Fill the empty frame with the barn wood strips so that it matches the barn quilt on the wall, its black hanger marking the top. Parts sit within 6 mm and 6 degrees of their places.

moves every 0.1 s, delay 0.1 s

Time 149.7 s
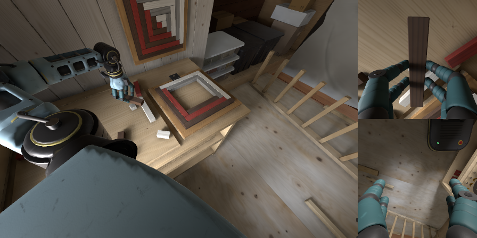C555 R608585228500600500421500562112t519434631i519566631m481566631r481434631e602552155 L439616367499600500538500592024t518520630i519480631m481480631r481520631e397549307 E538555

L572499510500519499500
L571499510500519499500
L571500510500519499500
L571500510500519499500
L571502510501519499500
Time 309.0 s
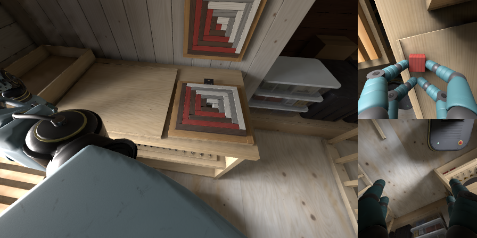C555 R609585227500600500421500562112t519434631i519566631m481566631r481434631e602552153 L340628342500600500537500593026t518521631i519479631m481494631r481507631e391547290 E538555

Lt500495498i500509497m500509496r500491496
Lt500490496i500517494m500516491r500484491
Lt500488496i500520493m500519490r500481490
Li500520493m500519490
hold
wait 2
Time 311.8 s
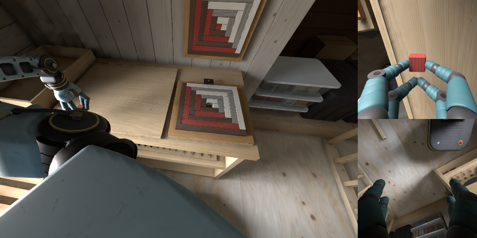C555 R609585227500600500421500562112t519434631i519566631m481566631r481434631e602552153 L389615346499600500532500595024t518520630i519480631m481495630r481506631e392526276 E538555

L573501505500497498500e502501518
L574501505
L573500505500497499500
L573500505500497499500
L573500505500497499500
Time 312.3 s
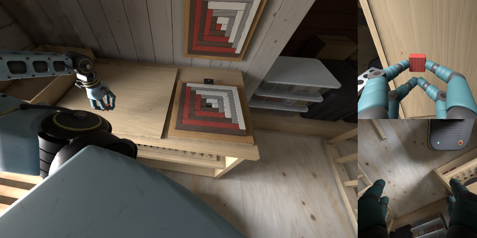C555 R609585227500600500421500562112t519434631i519566631m481566631r481434631e602552153 L419615349499600500528500596024t518520630i519480631m481495630r481506631e393525283 E538555

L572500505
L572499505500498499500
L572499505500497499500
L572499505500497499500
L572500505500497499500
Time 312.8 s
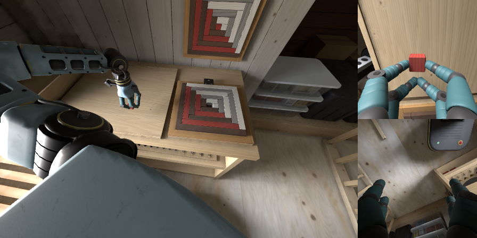C555 R609585227500600500421500562112t519434631i519566631m481566631r481434631e602552153 L449615352499600500524500597024t518520630i519480631m481495630r481506631e396532299 E538555

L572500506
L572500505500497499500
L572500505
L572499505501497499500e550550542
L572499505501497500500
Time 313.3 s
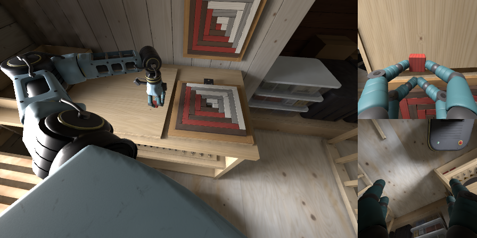C556 R608585227500600500421500562112t519434631i519566631m481566631r481434631e601552153 L481615354500600499520501598024t518520630i519480631m481495630r481506631e412556323 E538555

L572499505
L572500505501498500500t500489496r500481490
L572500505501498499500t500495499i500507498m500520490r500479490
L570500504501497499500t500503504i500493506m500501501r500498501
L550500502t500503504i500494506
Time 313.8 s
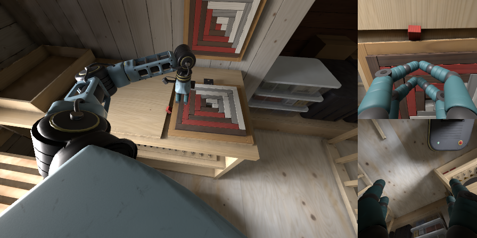C556 R608585227500600500421500562112t519434631i519566631m481566631r481434631e601552153 L511615357500600499516501599000t518510628i519495627m481494632r481506632e439569334 E538555

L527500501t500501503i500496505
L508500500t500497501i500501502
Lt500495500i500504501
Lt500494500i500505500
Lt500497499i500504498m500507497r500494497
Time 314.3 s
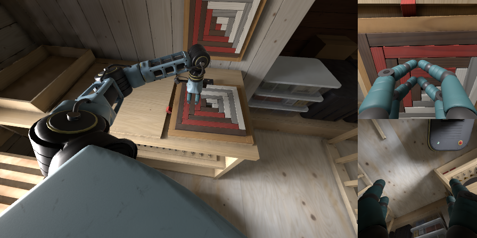C556 R608585227500600500421500562112t519434631i519566631m481566631r481434631e601552153 L518615357500600500515500599000t518508631i519493632m481493633r481507633e445571335 E538555

Lt500494497i500510495m500512494r500488494
L495499498500500502500t500499498i500505497m500507496r500493496
L487499497501500504500t500511500i500491500m500492499r500508499
L478499497501500508500t500522501i500477501m500478500r500522500
L470500498502500512500t500522501i500475501m500476500r500524500
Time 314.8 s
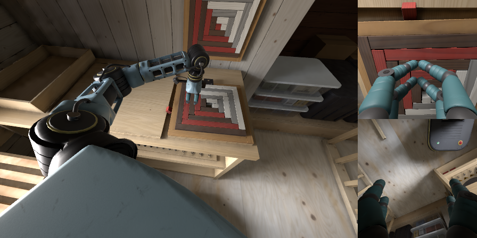C556 R608585227500600500421500562112t519434631i519566631m481566631r481434631e601552153 L514615357496600500515500599014t518517631i519487631m481487632r481513631e443570335 E538555

L463500499502499516500t500514500i500482500
L459500499502499519500m500491499e492490501
L456500500503499521500e491484502
L455501500503499521500e491480503
L457502500503498520500e491481502
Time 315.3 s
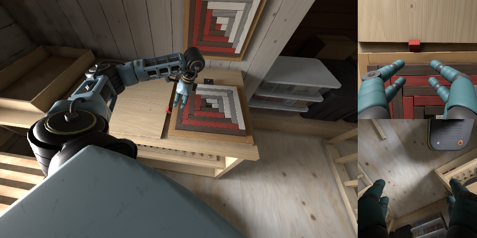C556 R608585227500600500421500562112t519434631i519566631m481566631r481434631e601552153 L499616357475597503514500599046t518531631i519469631m481469631r481531631e440567335 E538555

L462503499502498518500e495485502
L470503498502499514500e496489501
L476503497501499510500e495492500
L484502497501499506500e497495500
hold
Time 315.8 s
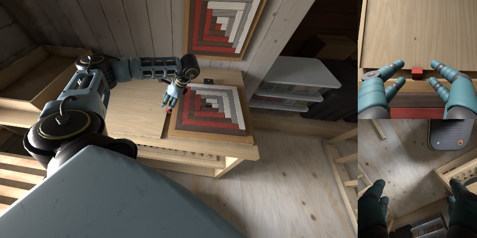C556 R608585227500600500421500562112t519434631i519566631m481566631r481434631e601552153 L485617357455589506512500599046t518531631i519469631m481469631r481531631e436561335 E538555

hold
hold
hold
L500509499
L500518499
L499524500
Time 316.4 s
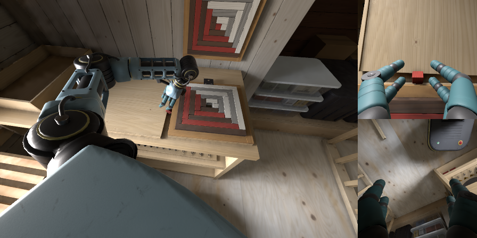C555 R608585227500600500421500562112t519434631i519566631m481566631r481434631e601552153 L484618357453588506512500599046t518531631i519469631m481469631r481531631e435560335 E538555

L500524500
L500522500
L500519499
L499513498
L500506498
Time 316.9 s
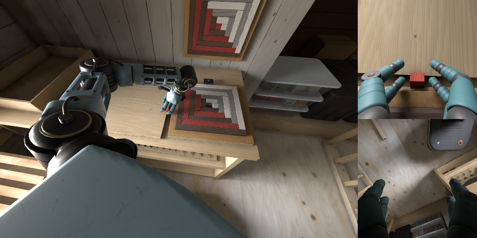C556 R608585227500600500421500562112t519434631i519566631m481566631r481434631e601552153 L483628358453588505512500599046t518531631i519469631m481469631r481531631e437564335 E538555

hold
Lt500495500i500505500m500505500r500495500
hold
Lt500495500i500505500m500505500r500494500
Lt500494500i500506500m500505500r500494500
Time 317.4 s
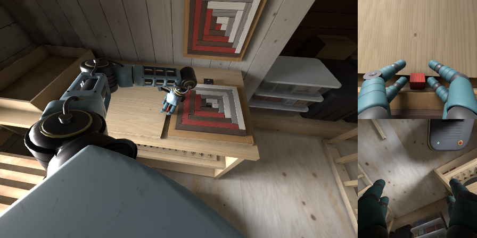C556 R608585227500600500421500562112t519434631i519566631m481566631r481434631e601552153 L483629358453588505512500599038t518527631i519472631m481473631r481527631e437564335 E538555

Lt500494500i500506500m500505500r500494500
Lt500494500i500506500m500505500r500494500
Lt500494500i500506500m500505500r500494500
Lt500494500i500506500m500502500r500499500
Lt500494500i500506500m500500499
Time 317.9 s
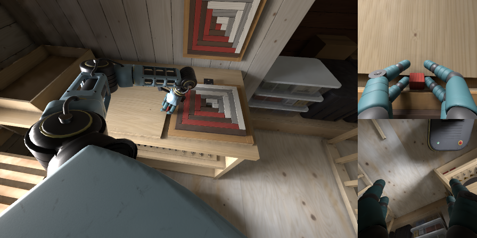C556 R608585227500600500421500562112t519434631i519566631m481566631r481434631e601552153 L483629358453588505512500599021t518518631i519481631m481478631r481521632e437564335 E538555

Lt500494500i500506500m500500499
Lt500494500i500506500r500499499
Lt500494500i500506500
Lt500494500i500506500m500500501
Lt500495500i500506500
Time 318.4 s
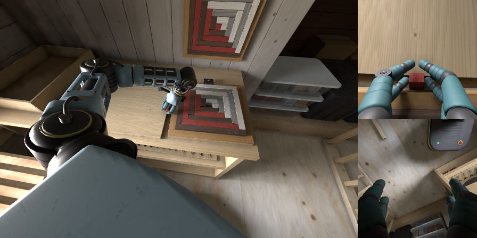C556 R608585227500600500421500562112t519434631i519566631m481566631r481434631e601552153 L483629358453588505512500599001t518508631i519490631m481477631r481521631e437564335 E538555

Li500506500
Lt500497498i500505497m500505498r500494498
Li500504497m500506498
Lr500495499
hold
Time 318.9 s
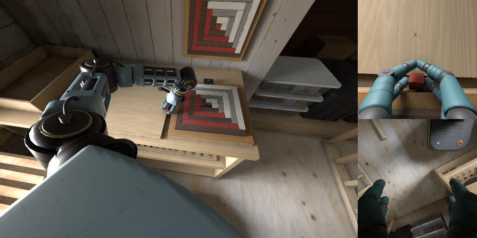C556 R608585227500600500421500562112t519434631i519566631m481566631r481434631e601552153 L483629358453588505512500599000t518506631i519493631m481478631r481520631e437564335 E538555

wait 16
Lt500498499
hold
hold
hold
hold
Li500503499
hold
hold
hold
hold
hold
hold
hold
hold
hold
hold
hold
hold
L500499499
hold
hold
hold
L498495500
L497490500
L498483499500501497500
